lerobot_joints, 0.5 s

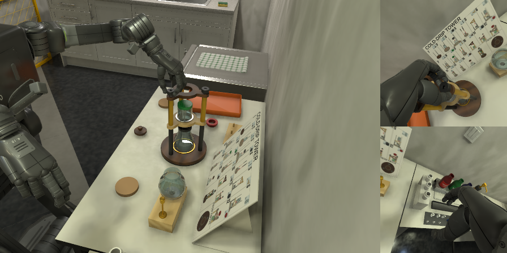R joints 82 62 -59 130 -116 106 -103, 399 -268 342, 0 0 -100, 94 -34 0, 69, tips 16 5 124, 21 90 125, 4 89 125, -10 40 66, -21 39 60. L joints 82 51 -65 109 62 -87 51, 507 225 322, -1 0 -100, -100 2 1, 21, tips 14 -30 126, 23 -67 124, 3 -65 123, -10 -40 66, -22 -39 60. Torso joints 379. Base. Camera 754 -564 803, -17 78 -61, 97 24 4
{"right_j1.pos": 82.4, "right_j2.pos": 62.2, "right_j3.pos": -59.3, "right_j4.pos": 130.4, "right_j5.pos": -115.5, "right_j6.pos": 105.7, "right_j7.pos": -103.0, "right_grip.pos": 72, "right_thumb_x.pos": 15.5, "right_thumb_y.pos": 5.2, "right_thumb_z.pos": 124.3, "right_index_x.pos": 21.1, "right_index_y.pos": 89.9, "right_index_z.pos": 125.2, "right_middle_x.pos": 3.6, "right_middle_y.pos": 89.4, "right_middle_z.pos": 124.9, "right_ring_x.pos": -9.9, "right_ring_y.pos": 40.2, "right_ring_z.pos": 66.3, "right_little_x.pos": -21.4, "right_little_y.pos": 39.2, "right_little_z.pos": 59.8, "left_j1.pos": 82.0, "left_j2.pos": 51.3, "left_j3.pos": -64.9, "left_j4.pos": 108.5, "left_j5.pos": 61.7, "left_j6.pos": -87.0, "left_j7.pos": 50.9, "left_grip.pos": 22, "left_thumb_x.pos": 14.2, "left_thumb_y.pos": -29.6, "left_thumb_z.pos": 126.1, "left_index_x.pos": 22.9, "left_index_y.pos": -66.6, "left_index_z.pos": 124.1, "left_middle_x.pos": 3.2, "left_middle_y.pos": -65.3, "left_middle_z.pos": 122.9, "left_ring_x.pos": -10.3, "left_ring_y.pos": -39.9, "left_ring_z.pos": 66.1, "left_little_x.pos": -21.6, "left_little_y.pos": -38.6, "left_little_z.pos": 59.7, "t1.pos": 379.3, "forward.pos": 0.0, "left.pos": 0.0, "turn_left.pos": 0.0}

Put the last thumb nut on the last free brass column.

{"right_j1.pos": 82.4, "right_j2.pos": 62.2, "right_j3.pos": -59.3, "right_j4.pos": 130.4, "right_j5.pos": -115.6, "right_j6.pos": 105.7, "right_j7.pos": -103.0, "right_grip.pos": 72, "right_thumb_x.pos": 15.4, "right_thumb_y.pos": 5.4, "right_thumb_z.pos": 124.3, "right_index_x.pos": 21.1, "right_index_y.pos": 89.8, "right_index_z.pos": 125.2, "right_middle_x.pos": 3.6, "right_middle_y.pos": 88.8, "right_middle_z.pos": 125.7, "right_ring_x.pos": -10.4, "right_ring_y.pos": 39.9, "right_ring_z.pos": 66.2, "right_little_x.pos": -21.2, "right_little_y.pos": 39.2, "right_little_z.pos": 59.9, "left_j1.pos": 79.0, "left_j2.pos": 53.3, "left_j3.pos": -60.2, "left_j4.pos": 93.2, "left_j5.pos": 94.2, "left_j6.pos": -75.3, "left_j7.pos": -15.0, "left_grip.pos": 7, "left_thumb_x.pos": 15.4, "left_thumb_y.pos": -36.9, "left_thumb_z.pos": 124.6, "left_index_x.pos": 22.3, "left_index_y.pos": -63.2, "left_index_z.pos": 123.2, "left_middle_x.pos": 3.8, "left_middle_y.pos": -61.4, "left_middle_z.pos": 121.9, "left_ring_x.pos": -10.4, "left_ring_y.pos": -39.9, "left_ring_z.pos": 65.8, "left_little_x.pos": -21.0, "left_little_y.pos": -38.6, "left_little_z.pos": 59.9, "t1.pos": 379.2, "forward.pos": -0.1, "left.pos": 0.0, "turn_left.pos": 0.0}
